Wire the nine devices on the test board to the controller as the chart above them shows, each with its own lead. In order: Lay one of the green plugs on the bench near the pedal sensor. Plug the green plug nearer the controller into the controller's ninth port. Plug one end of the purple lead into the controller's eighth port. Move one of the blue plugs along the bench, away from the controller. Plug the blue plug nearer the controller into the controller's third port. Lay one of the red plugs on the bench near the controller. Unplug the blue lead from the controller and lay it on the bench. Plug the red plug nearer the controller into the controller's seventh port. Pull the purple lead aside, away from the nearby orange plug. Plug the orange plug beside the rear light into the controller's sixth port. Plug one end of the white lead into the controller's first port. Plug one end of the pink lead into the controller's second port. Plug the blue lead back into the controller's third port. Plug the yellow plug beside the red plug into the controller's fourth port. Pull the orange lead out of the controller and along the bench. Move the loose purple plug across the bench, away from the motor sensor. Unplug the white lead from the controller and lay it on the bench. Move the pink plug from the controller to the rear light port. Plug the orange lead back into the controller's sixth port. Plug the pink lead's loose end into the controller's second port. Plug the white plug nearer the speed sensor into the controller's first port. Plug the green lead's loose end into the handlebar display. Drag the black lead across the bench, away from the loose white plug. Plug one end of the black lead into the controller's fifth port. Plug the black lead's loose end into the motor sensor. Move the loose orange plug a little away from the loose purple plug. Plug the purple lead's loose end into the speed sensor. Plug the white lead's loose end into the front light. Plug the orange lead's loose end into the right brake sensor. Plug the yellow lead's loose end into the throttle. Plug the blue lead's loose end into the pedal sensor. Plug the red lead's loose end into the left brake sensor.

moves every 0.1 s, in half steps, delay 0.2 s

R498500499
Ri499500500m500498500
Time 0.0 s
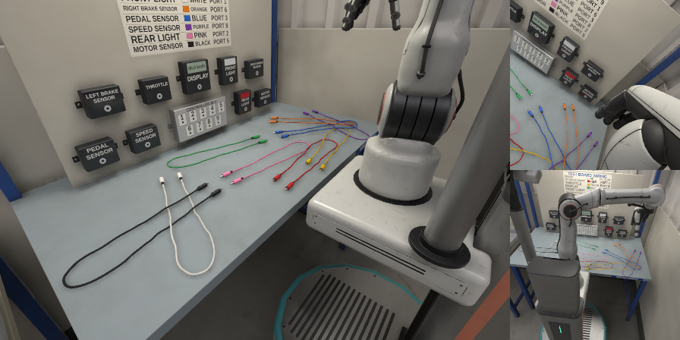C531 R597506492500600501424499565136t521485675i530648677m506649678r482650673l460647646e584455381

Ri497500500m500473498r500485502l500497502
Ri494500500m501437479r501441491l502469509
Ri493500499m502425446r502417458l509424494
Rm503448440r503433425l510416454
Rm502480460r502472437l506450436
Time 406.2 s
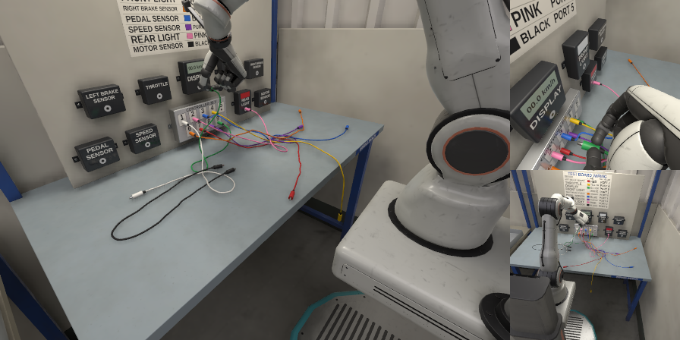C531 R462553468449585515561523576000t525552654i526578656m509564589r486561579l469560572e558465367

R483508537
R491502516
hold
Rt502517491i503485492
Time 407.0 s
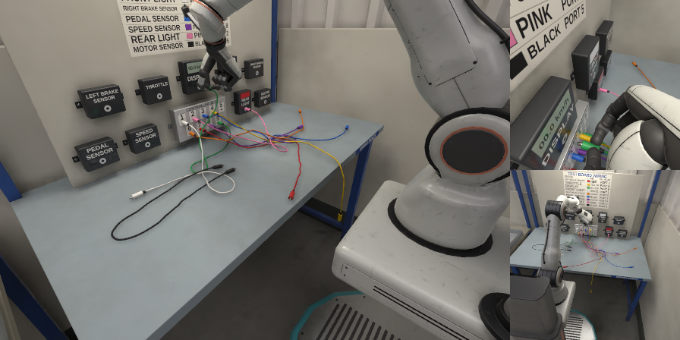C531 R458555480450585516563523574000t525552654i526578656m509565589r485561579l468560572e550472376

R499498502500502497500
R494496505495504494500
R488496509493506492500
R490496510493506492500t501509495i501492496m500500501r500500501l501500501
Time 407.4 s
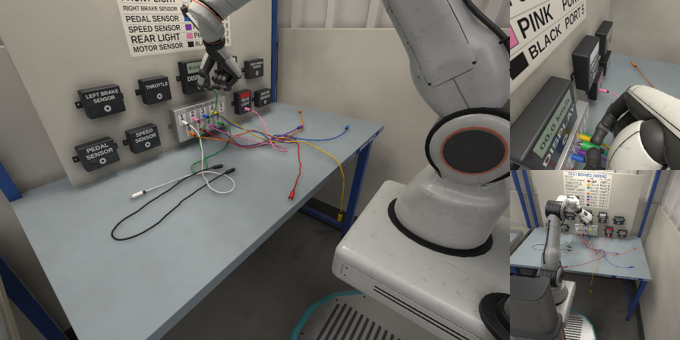C531 R458555480452586516565523573000t525552654i526578656m509564588r486562578l468560571e548474377

R491496508493506492500t501511494i501490495
R490496507495506494500t502513493i502488494
R491498506496504495500t502515492i503487493
R494498505t502517491i503485492
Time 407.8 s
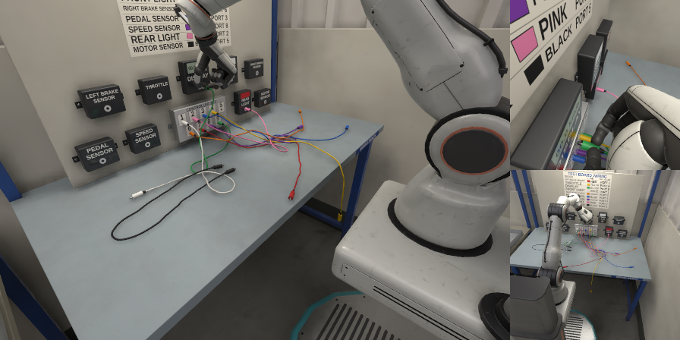C531 R455555482458590513569523568000t526552654i526578656m509564589r486562579l469560572e542480382

R496496505t502518490i503484491
R496498505t501514493i501488494m500500499r499500499l500500499
R498498503t501509495i501492496m500500498r499501498
R498498503t501508496i501494497m500500499r500500499
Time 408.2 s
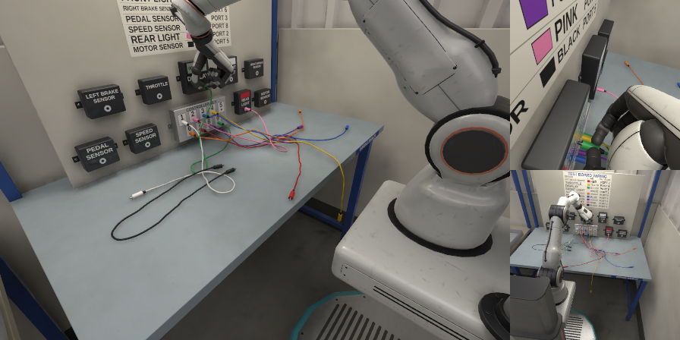C531 R454555483459590513570522568000t525552654i526578656m509564589r486562579l469560572e540482383

Rt502510495i502492496l501500500
Rt502513494i502490495m500500501
Rt503515492i503488493
Rt503516491i502486492m500500501r499500501l501500501
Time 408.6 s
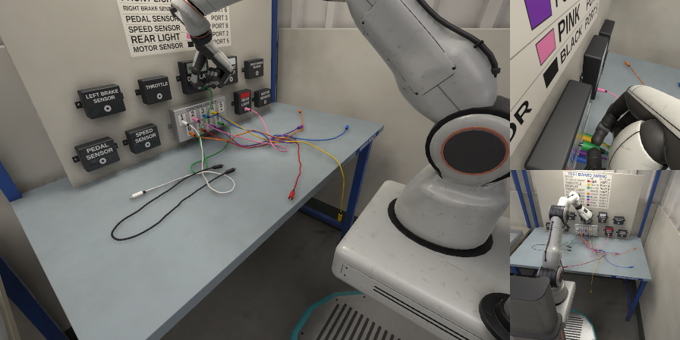C531 R453555483459590513570522568000t525552654i526578656m509564587r486562578l468560571e539483383

Rt503519490i502484491
Ri503484491
hold
hold
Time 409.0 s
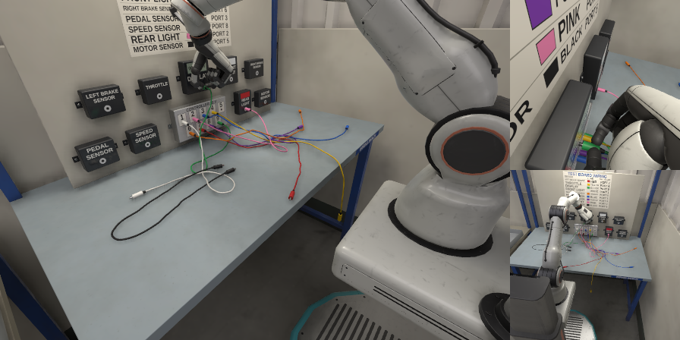C531 R453555483459590513570522568000t525552654i526578656m509564588r485562580l469560572e539483383

R500498503
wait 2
R498498503
R496498505
R494498505500502500500
R492498507
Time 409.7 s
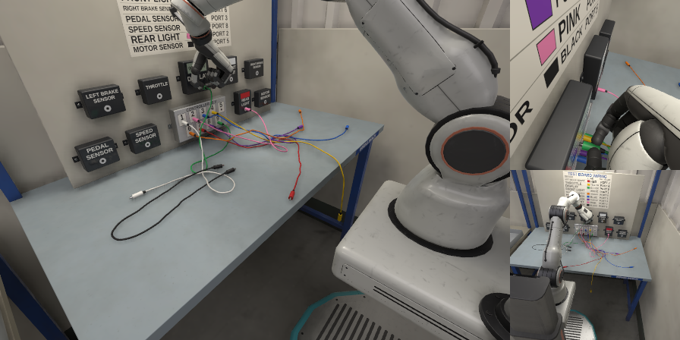C531 R453555484459590513570522568000t524552654i526578656m509564588r485562580l469560572e539483384

R492498507500502500500
R491498508
R490498507500502500500
R491498508
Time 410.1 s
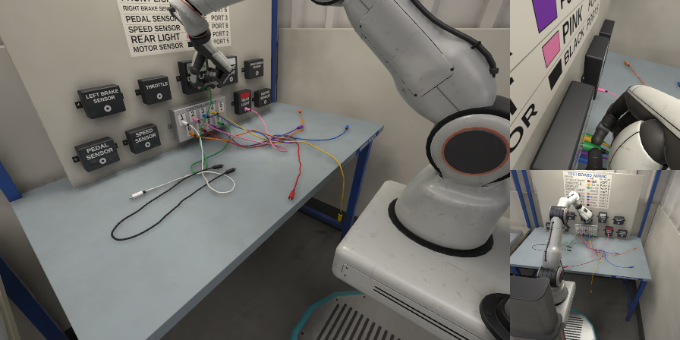C531 R452555484459590513571522567000t523552654i526578656m509564589r485562580l469560572e538485384

R492498507
R490498507500500500500
R490498507t505517491i504482489
hold
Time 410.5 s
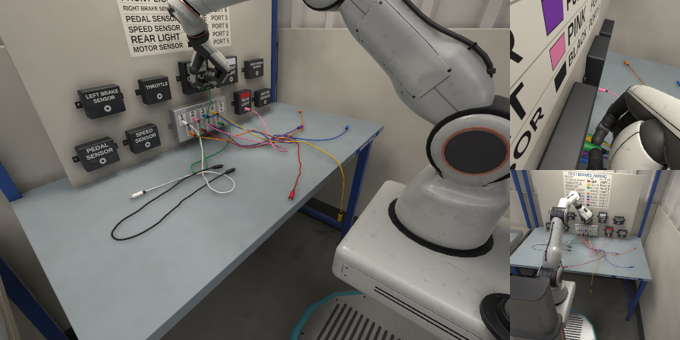C531 R451555485459590514572523566000t522553653i526579657m509564589r485562580l469560572e537487385

R498498503
R502498501500498500500
hold
R500498500501498498500
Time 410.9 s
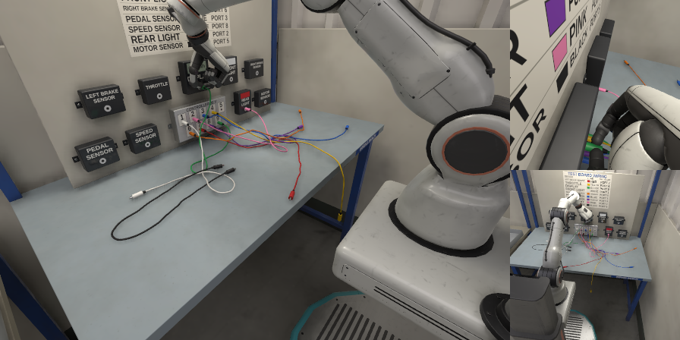C531 R451555485459590514572523566000t521553653i526579657m509564589r485562580l469560572e537486385

hold
hold
R500498500t505515493i504484490
R503498500500498500500t505512494i503487492r500500499
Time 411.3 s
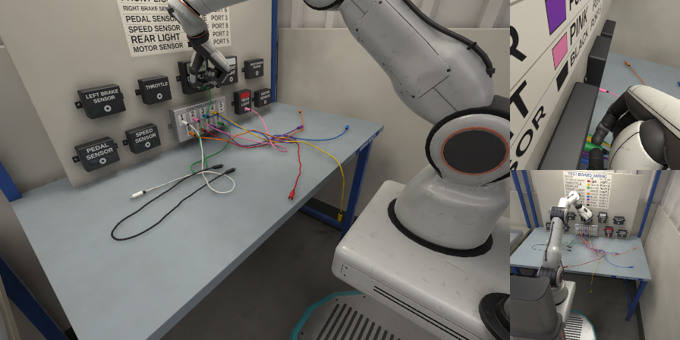C531 R451555485459590514571522566000t522553653i526579657m509564589r485562580l469560572e537486385

Rt504510495i502489493
R504498498500498500500t503509496i501490494
Rt503508496i502491495
Rt503507497i502492496
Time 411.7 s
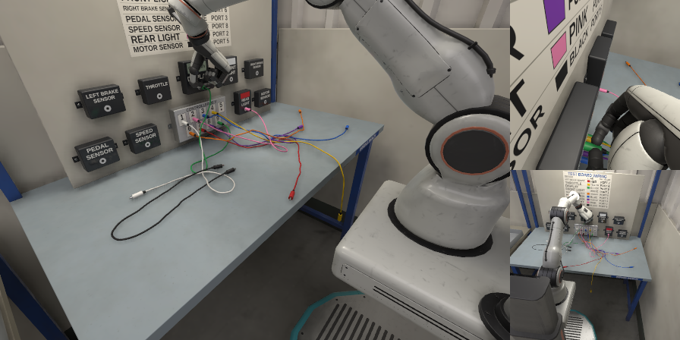C531 R451555485459590513571522567000t522552653i526578656m509564589r485561579l469560572e537486385

Rt502505498i501494497
Rt501502499i500497498
Ri500498499m500500501r500500501
Rt501502499m500499502l501499501
Rr500499501
R502498497m500499502r500499501l501499501
hold
Rt500502499r500500501l501500501
